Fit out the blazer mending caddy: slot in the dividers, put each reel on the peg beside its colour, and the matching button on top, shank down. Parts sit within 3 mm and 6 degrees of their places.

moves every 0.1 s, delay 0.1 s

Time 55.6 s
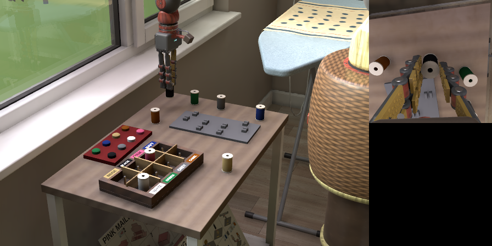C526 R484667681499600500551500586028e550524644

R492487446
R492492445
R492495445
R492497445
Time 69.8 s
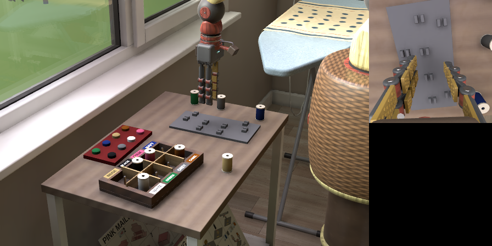C526 R520670662499600499551501586044e564509637

R519500553
R518502550
R515508540
R510512527
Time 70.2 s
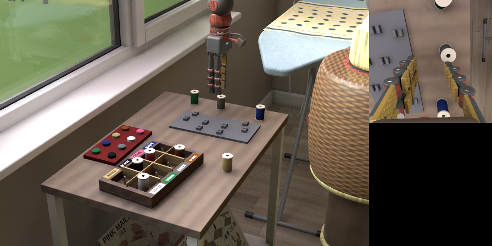C526 R528672683499600499551501586044e569512650

R505512514
R502509505
hold
R500500498
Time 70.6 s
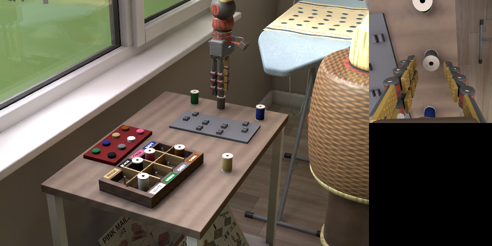C526 R529677687500600500551500586044e568516653

hold
hold
hold
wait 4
R501501500
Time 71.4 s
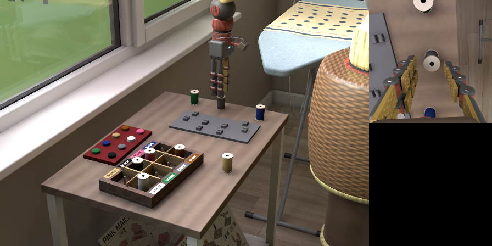C526 R529677687500600500551500586044e568516653

R500504502
R500505502
R500504501
R501505499
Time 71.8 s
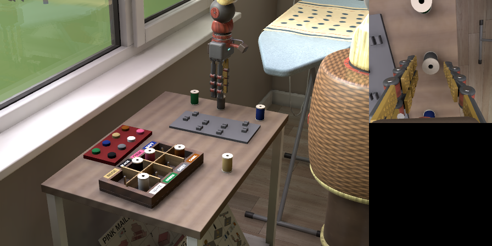C526 R529679687500600500551500586044e567518654

R501506499500500500477
R501506499
R501504499
hold
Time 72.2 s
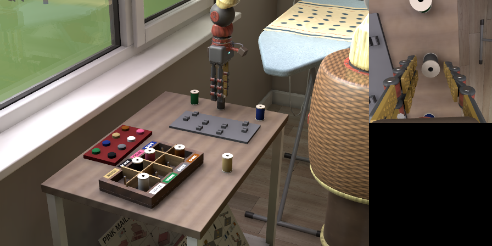C526 R529682687500600500551500586044e566521655

hold
hold
hold
R500499500
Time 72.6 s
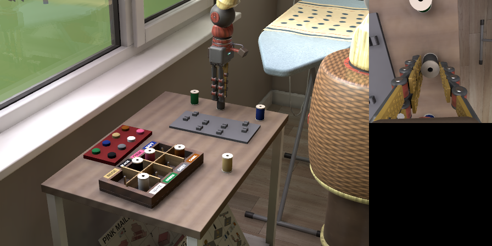C526 R529682687500600500551500586028e566521655

hold
R501499499500500500492
R501499499
hold
R501497499
R500489498
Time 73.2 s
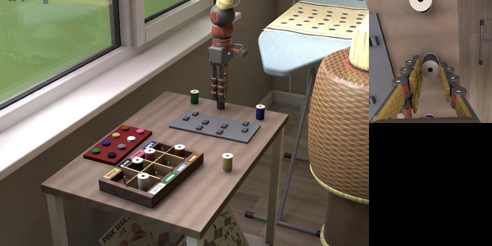C526 R529682687500600500551500586028e566520655

R499478496
R495467485
R491464473
R486469462
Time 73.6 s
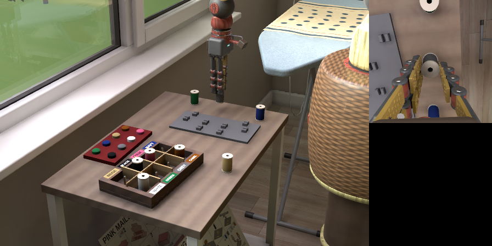C526 R527670681500600500551500586028e569511647

R483478454
R482486451
R482491450
R482495449
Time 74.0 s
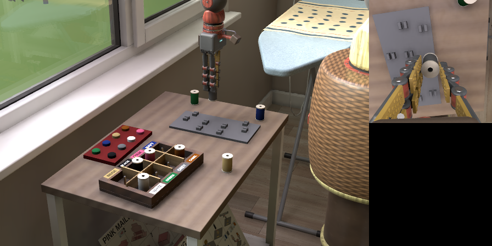C526 R519664661500600501551499586028e566505634

R482497449
R481498450
R481499450
R482499450
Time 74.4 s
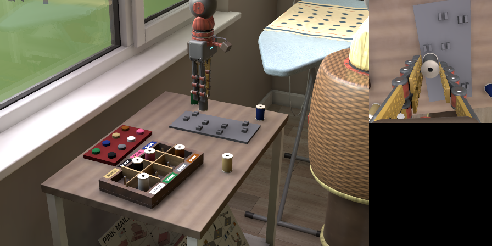C526 R510663638500600501551499586028e561504621

R482499450
R481499450
R481499450
R481499450
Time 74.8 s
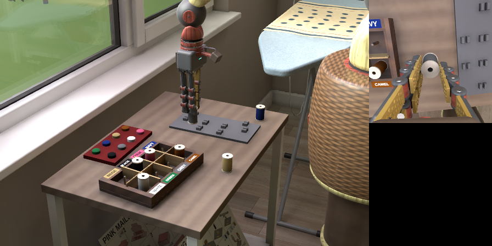C526 R502663616500600501551499586028e557505608

R482499450
R482499450
R481499450
R481501451
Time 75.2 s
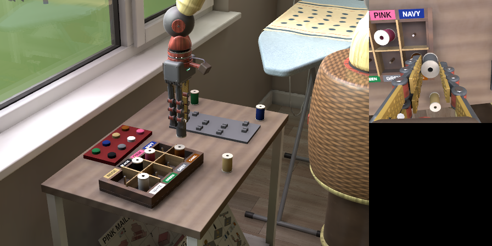C526 R494663594500600500550499586028e553508595

R483504454
R487509464
R491512477500500501500
R496512490
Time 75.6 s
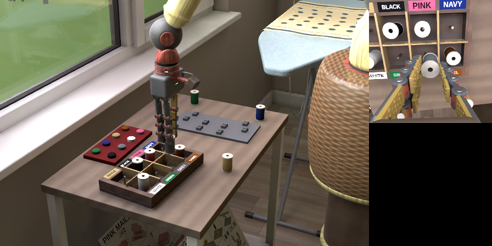C526 R487667578500600501551499586028e549513586

R500509497
Re489505500
R501500501
hold
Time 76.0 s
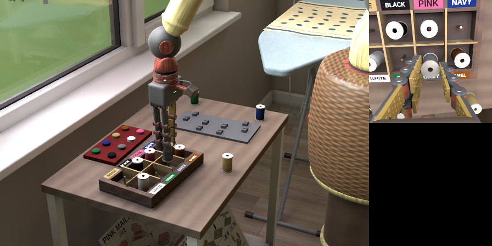C526 R487670577500600500551500586028e547515585

hold
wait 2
R502497501
hold
R502498501
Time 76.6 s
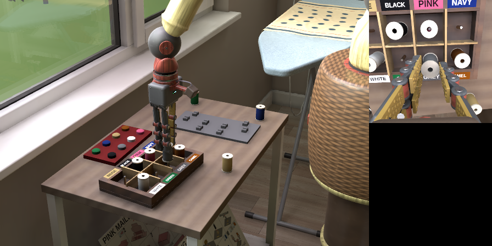C526 R487670577500600500551500586028e547515585

hold
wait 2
R502500501
R502502500
R501507500
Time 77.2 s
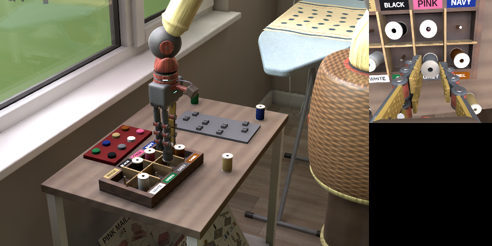C526 R487671577500600500551500586028e547515585

R501510500
R501513501
R501513501
R501510500
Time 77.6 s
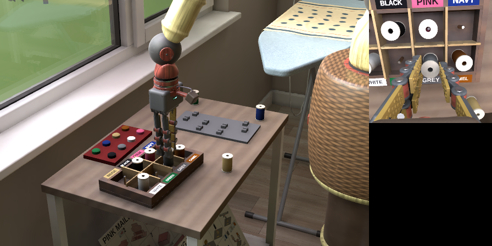C526 R487676577500600500551500586028e544520585

R502506500
R502502500
hold
R501498501
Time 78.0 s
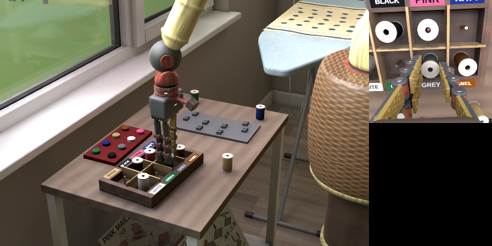C526 R487679577500600500551500586028e543521585

hold
R501498501500500500516
R501498500
hold
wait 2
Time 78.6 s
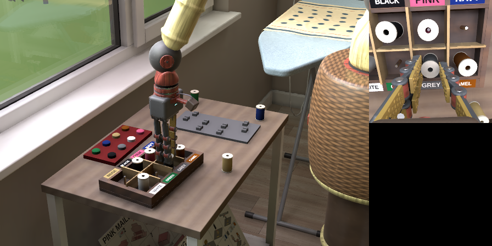C526 R487679577500600500551500586029e543521585

hold
hold
hold
hold
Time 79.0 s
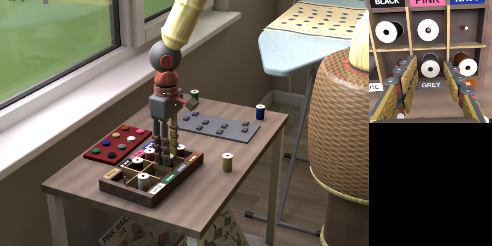C526 R487679577500600500551500586044e543521585

hold
R503488502
R505478505
R515476517
R527482530
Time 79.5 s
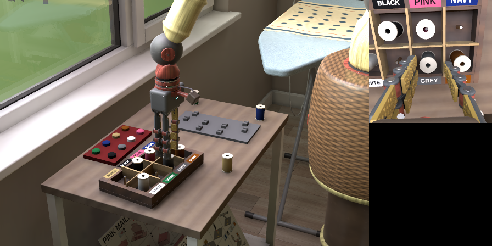C526 R490673580500600500551500586044e547515587

R534489539
R536495542
R537499543
R537498543
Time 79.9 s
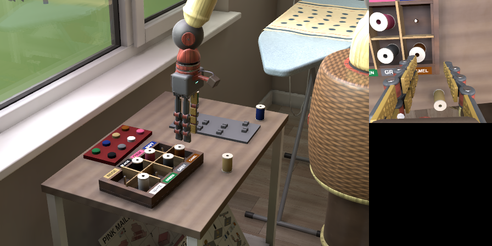C526 R505670598499600500551500586044e554508598

R537498542500500499500
R537498542
R538499543
R538499543
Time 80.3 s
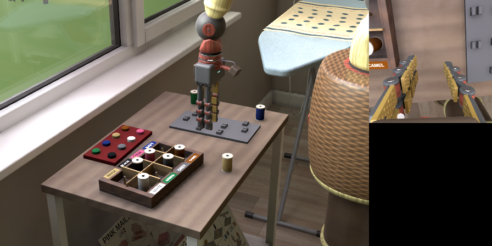C526 R520670617500600499550501586044e560504610

R537499543
R536498543
R537498543
R537499543
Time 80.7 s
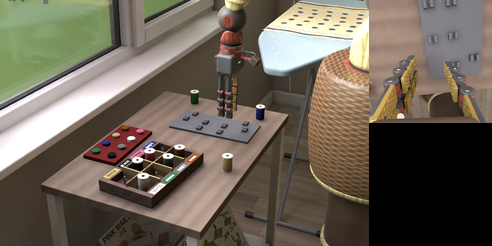C526 R536670636500600499550501586044e568502623

R537499543
R537499543
R536500543
R535502541
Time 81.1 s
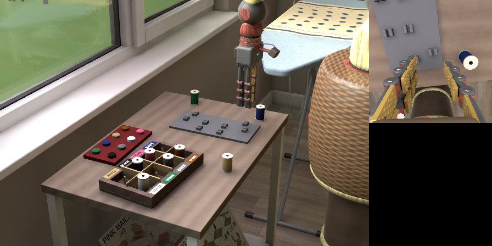C526 R552670654500600499551501586044e577501637

R528508532e509508529
R519512522
R509512512
R503509504500500500500
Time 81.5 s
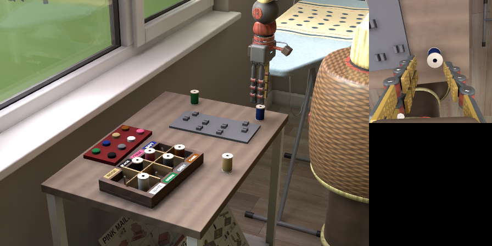C526 R561675665500600500551500586044e580505647

R501504500
hold
R501498499501500500500
hold
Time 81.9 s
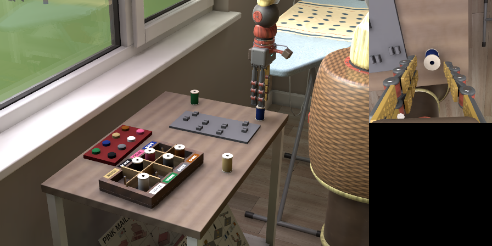C526 R561676665500600500551500586044e579506648

hold
R500499500
hold
hold
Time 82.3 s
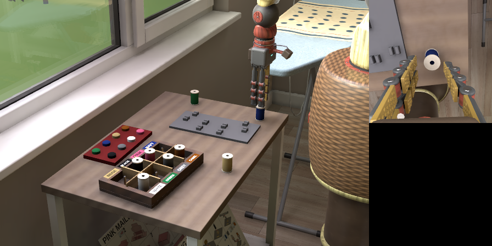C526 R561677665500600500551500586044e579506648

R500499499
hold
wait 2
R501502502
R501505503
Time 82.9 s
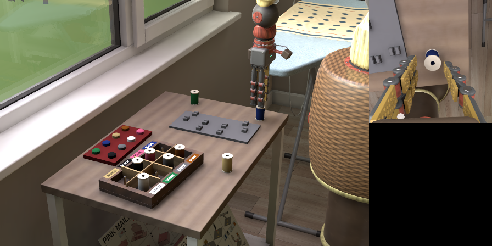C526 R561677665500600500551500586044e579507648

R501506502
R500505501
R500506500
R501507499500500500477
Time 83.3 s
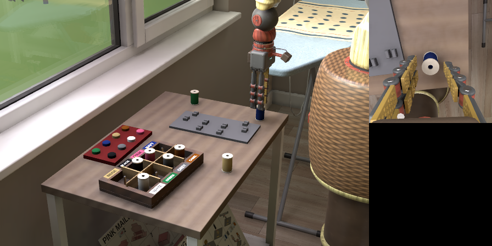C526 R560680666500600500551500586044e577510650

R501506499
R501504499
hold
hold
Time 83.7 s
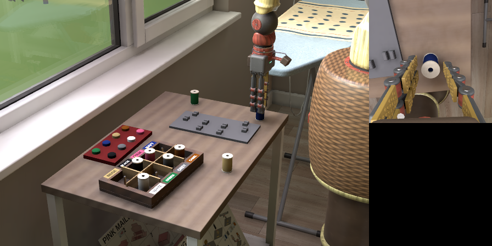C526 R561683666500600500551500586036e576512651

hold
hold
hold
R500499500500500500492
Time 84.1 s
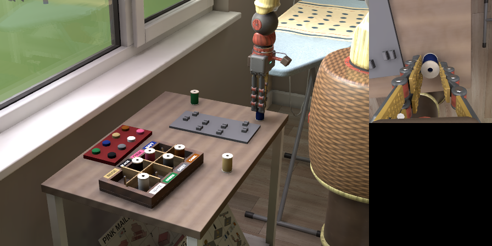C526 R561683666500600500551500586028e576512651

hold
hold
hold
R499488498
R496477495
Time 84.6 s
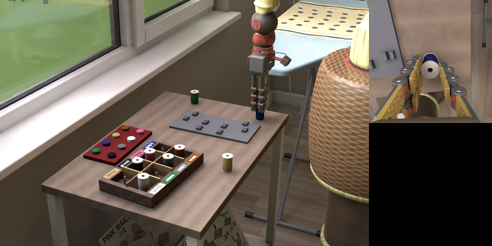C526 R560683666500600500551500586028e577510650

R485469486
R474470476
R464477468500500500500
R459486464
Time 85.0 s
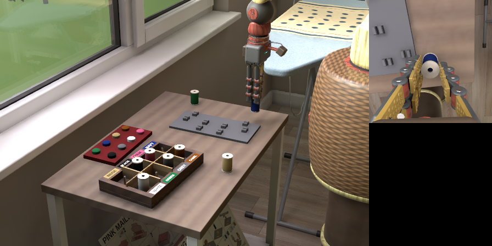C526 R552671659500600500551500586028e576501638

R457493463
R458497462
R458498462
R458499462
